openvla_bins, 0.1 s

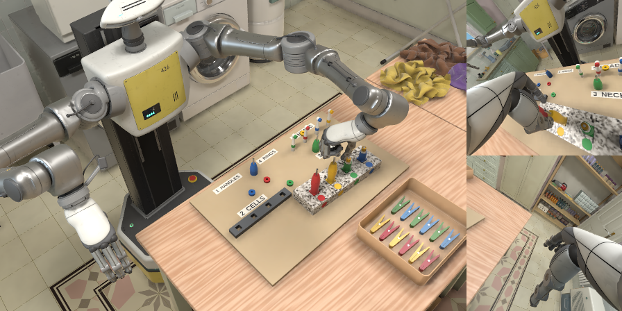R -272 215 952, 6 68 73, 57 58 -58, 104, tips 9 -10 133, 25 112 135, 7 113 135, -11 113 131. L 296 0 1228, 6 68 73, 99 7 -15, 20, tips 15 -26 134, 16 -77 136, 7 -47 79, -11 -43 71. Base. Camera 1076, -6 -68 -73

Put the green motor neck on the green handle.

128 128 128 128 128 128 255 128 128 128 128 128 128 128 128 128 128 128 128 127 120 131 127 114 113 50 128 128 128 128 128 128 128 128 129 128 128 128 128 128 128
